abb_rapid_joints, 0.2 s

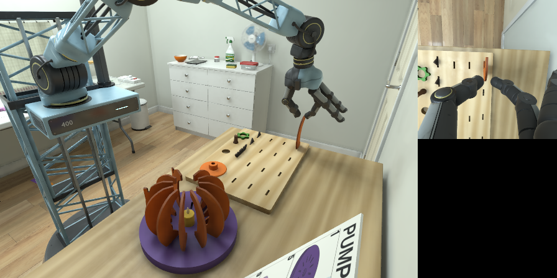R joints -10 54 45 73 -31 55 46, 741 532 168, 4 25 -97, 99 13 8, 12, tips 0 -19 175, 30 122 159, 0 16 178, -30 124 157. Torso joints 507. Camera 1031 -283 475, -60 66 -46, 74 67 -1
MoveAbsJ [-10.4,54.0,45.2,73.0,-31.4,54.7,46.1], vmax, fine, tool0;
g_MoveTo 12.2;
Set_thumb [0.0,-19.1,175.3];
Set_index [30.3,122.2,159.2];
Set_middle [0.0,16.5,178.1];
Set_ring [-30.3,124.4,157.1];
Set_torso [507.1];

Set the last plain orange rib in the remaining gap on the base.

MoveAbsJ [-10.5,54.4,44.7,73.5,-31.6,53.7,46.3], vmax, fine, tool0;
g_MoveTo 15.2;
Set_thumb [0.0,-20.1,176.3];
Set_index [30.3,125.5,156.0];
Set_middle [0.0,18.5,178.1];
